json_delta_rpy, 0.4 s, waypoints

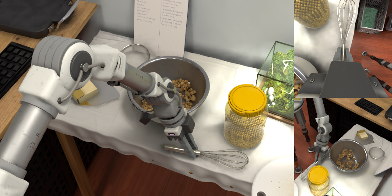R 538 252 20, 26 -23 -94, -66 -75 0, 14. Camera 249 -353 1049, 18 62 -76, 92 -38 -9

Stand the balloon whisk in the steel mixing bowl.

{"arm": {"position": {"x": -16.7, "y": 11.8, "z": 61.4}, "rotation": {"roll": 2.8, "pitch": 2.0, "yaw": 0.1}, "grip": 0.00}}
